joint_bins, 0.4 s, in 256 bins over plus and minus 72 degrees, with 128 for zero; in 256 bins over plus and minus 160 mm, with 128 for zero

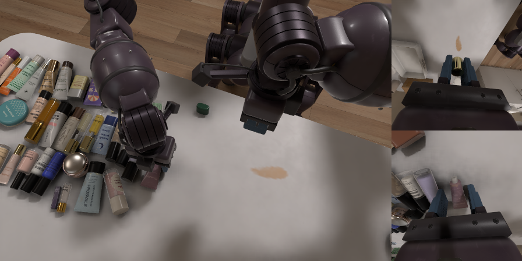R joints 82 43 -47 76 65 -94 38, 777 -174 771, -5 0 -100, -8 100 0, 44. L joints 110 41 -60 86 87 -102 157, 725 17 992, -1 1 -100, -100 1 1, 21. Torso joints 117. Camera 1011 -1 1423, -46 -15 -88, -34 94 2

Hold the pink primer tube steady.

127 127 127 126 127 130 127 119 128 128 128 128 128 128 128 45 128
